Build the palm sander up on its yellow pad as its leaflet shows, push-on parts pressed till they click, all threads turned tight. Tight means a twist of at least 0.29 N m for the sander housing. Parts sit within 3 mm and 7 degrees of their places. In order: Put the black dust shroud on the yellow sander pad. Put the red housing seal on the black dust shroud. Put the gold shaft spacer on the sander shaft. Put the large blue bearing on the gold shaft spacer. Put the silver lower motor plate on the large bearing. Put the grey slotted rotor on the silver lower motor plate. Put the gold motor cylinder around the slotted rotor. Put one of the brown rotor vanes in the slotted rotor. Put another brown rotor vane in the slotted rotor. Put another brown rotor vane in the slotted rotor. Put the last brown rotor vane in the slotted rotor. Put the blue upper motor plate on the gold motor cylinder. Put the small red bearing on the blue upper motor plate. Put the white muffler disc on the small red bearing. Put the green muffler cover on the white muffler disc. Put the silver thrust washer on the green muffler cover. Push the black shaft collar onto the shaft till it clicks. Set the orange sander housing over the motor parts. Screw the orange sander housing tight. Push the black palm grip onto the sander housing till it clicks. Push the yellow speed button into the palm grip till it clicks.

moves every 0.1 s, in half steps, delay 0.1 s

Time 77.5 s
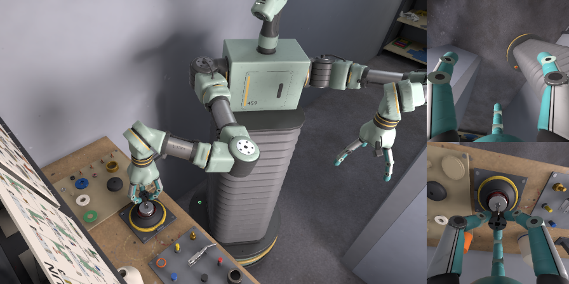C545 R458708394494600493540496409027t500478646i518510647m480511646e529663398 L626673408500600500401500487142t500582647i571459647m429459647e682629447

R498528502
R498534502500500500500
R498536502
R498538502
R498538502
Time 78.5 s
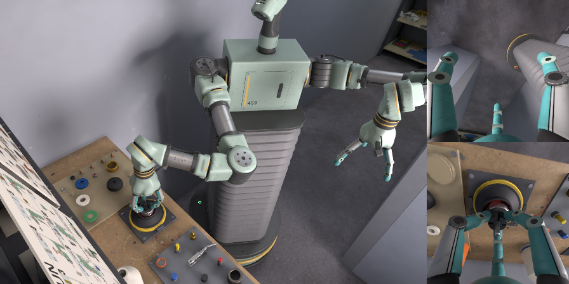C545 R458720394494600494540496408027t500478646i518510647m480511646e530674400 L626673408500600500401500487142t500582647i571459647m429459647e682629447

hold
hold
Rt500505498i493496497m506495497
Rt500501500i500500501m500500501
Rt500499500i501501500m499501500
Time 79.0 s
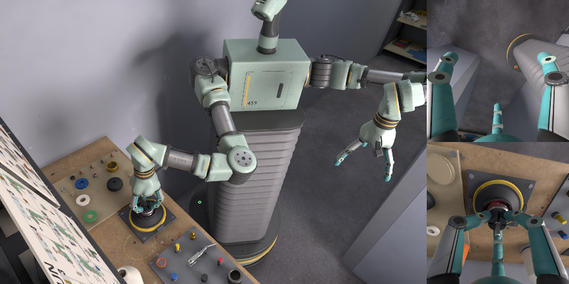C545 R458720394494600494540496408029t500477647i518511647m479511646e530674400 L626673408500600500401500487142t500582647i571459647m429459647e682629447

Rt500497500i503501500m498501500
Ri503501499m498501499
Rt500498500m498501500
Ri503502500m499501500
Rt500499500
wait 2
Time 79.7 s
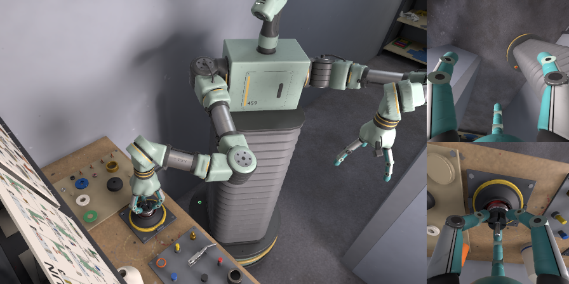C545 R458720394494600494540496408037t500474647i523513647m477513646e530674400 L626673408500600500401500487142t500582647i571459647m429459647e682629447

R498484502
R496466503t500496500i503502500m497502500
R490438512t500487500i510506500m489506500
R479422528i510506500
R456442557502496500500
R435478584504492497500
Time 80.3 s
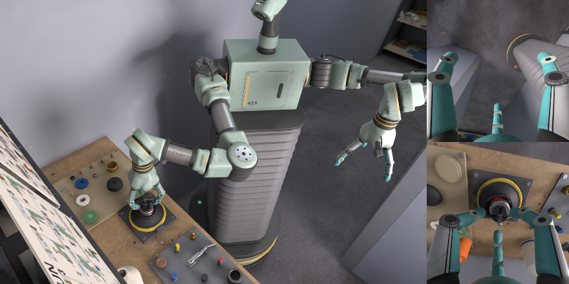C545 R456711396494600493540496408058t500462647i531518647m468518646e527663397 L626673408500600500401500487142t500582647i571459647m429459647e682629447

R420512601505490495500
R413526608505490495500
R411532611506490497500
R411532611506490497500
R412532613504490497500
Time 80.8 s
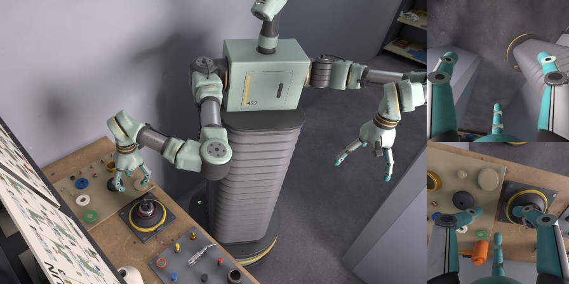C545 R440713416497600496546498411062t500461647i534519647m466519646e503661393 L626673408500600500401500487142t500582647i571459647m429459647e682629447

R414532612504490497500
R413532610504492499500
R416532606504492499500
R428526593504492499500
R443520574
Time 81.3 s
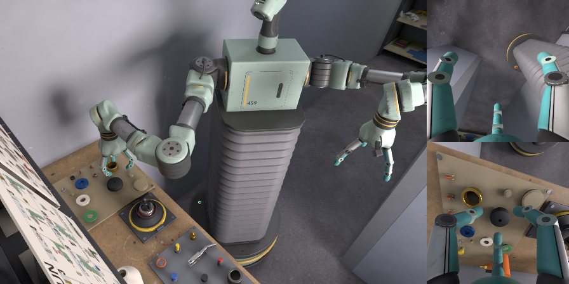C545 R422721438499600499552499414062t500461647i534520647m466519646e475664397 L626673408500600500401500487142t500582647i571459647m429459647e682629447

R463512552502496500500
R478506533502498500500
R489502518
R494500509
hold
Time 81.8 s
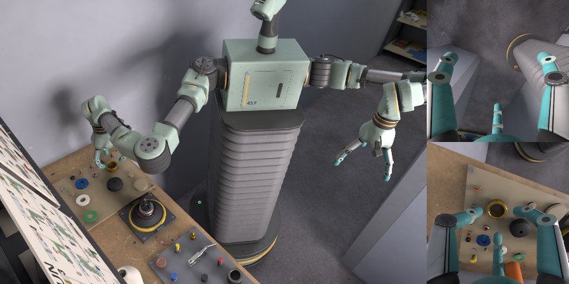C545 R416723446500600500554500416062t500461647i534520647m466519646e467665401 L626673408500600500401500487142t500582647i571459647m429459647e682629447

R499498504
hold
hold
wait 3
R504496501
hold
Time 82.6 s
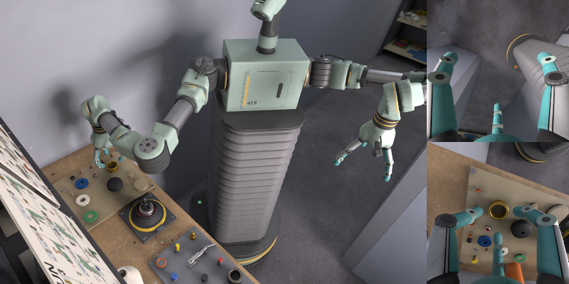C545 R415723447500600500554500416062t500461647i534520647m466519646e467665401 L626673408500600500401500487142t500582647i571459647m429459647e682629447

hold
hold
hold
R501510504
R501524504
R503542504
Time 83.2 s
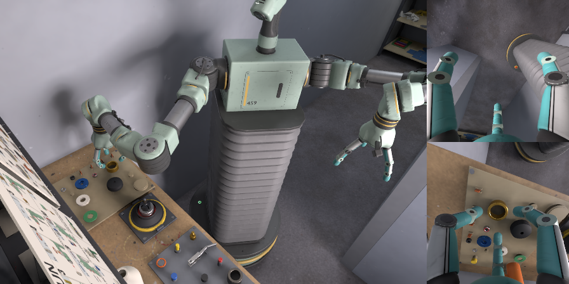C545 R416725447500600500554500416062t500461647i534520647m466519646e467667401 L626673408500600500401500487142t500582647i571459647m429459647e682629447

R502550502
R500546502
R500536502
hold
hold
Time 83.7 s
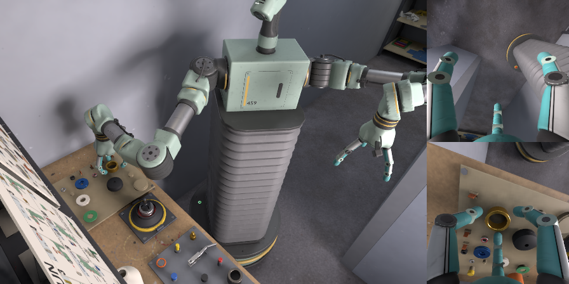C545 R416733447500600500554500416062t500461647i534520647m466519646e468675402 L626673408500600500401500487142t500582647i571459647m429459647e682629447

hold
Rt500504500i496498500m503498500
Rt500512500i489494500m510494500
R500498502t500512500i489494500
Rt500511500i490494500m510494500
